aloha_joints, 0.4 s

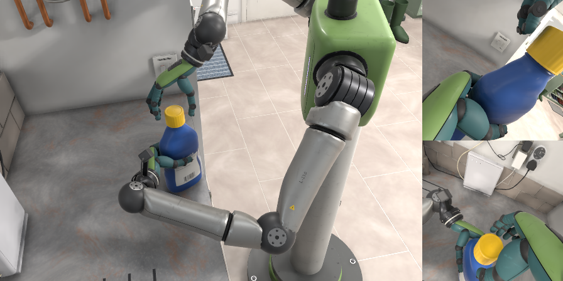R joints 121 -5 -101 93 82 -60 97, 449 235 1170, -5 25 -97, 97 23 1, 68, tips 15 5 124, 21 88 126, 4 89 125, -12 89 122, -27 89 109. L joints 27 43 -14 84 121 -94 1, 448 235 1029, -67 -66 -34, -70 71 0, 54, tips 15 -11 124, 20 -80 125, 4 -80 125, -13 -80 121, -28 -78 109. Camera 218 959 1761, 14 -72 -68, -99 -15 -5
[0.473, 0.750, -0.238, 1.467, 2.107, -1.649, 0.010, 0.57, 0.015, -0.011, 0.124, 0.020, -0.080, 0.125, 0.004, -0.080, 0.125, -0.013, -0.080, 0.121, -0.028, -0.078, 0.109, 2.116, -0.084, -1.757, 1.619, 1.427, -1.054, 1.700, 0.71, 0.015, 0.005, 0.124, 0.021, 0.088, 0.126, 0.004, 0.089, 0.125, -0.012, 0.089, 0.122, -0.027, 0.089, 0.109]

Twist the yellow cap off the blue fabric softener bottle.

[0.474, 0.751, -0.239, 1.468, 2.106, -1.649, 0.014, 0.42, 0.016, -0.054, 0.111, 0.020, -0.058, 0.121, 0.004, -0.068, 0.122, -0.012, -0.075, 0.121, -0.028, -0.075, 0.109, 2.007, -0.202, -1.616, 1.543, 1.294, -1.493, 2.081, 0.72, 0.015, 0.005, 0.124, 0.021, 0.089, 0.125, 0.004, 0.089, 0.125, -0.012, 0.089, 0.122, -0.027, 0.090, 0.109]
